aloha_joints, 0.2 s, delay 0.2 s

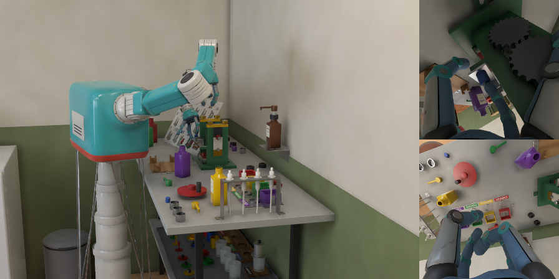R joints 84 92 -41 120 124 -113 43, 306 -351 347, -1 0 -100, 97 26 -1, 31, tips 0 -21 123, -17 0 87, 0 23 123, -25 0 123. L joints 67 48 -60 103 -87 61 67, 461 62 131, 6 -60 -80, 100 8 1, 126, tips 0 98 105, 48 0 123, 0 -99 106, 1 0 115. Torso joints 460. Base. Camera -678 -2239 646, 46 87 -21, 89 -47 0
[1.174, 0.840, -1.039, 1.803, -1.513, 1.059, 1.178, 1.00, 0.000, 0.098, 0.105, 0.048, 0.000, 0.123, 0.000, -0.099, 0.106, 0.001, 0.000, 0.115, 1.463, 1.602, -0.721, 2.087, 2.160, -1.969, 0.743, 0.25, 0.000, -0.021, 0.123, -0.017, 0.000, 0.087, 0.000, 0.023, 0.123, -0.025, 0.000, 0.123, 0.460, 0.000, 0.000, 0.000]

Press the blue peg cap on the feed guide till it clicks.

[1.168, 0.835, -1.042, 1.800, -1.522, 1.051, 1.176, 1.00, 0.000, 0.098, 0.105, 0.048, 0.000, 0.123, 0.000, -0.099, 0.106, 0.010, 0.000, 0.112, 1.465, 1.598, -0.722, 2.084, 2.159, -1.972, 0.744, 0.25, 0.000, -0.021, 0.123, -0.017, 0.000, 0.087, 0.000, 0.023, 0.123, -0.026, 0.000, 0.123, 0.460, 0.000, 0.000, 0.000]
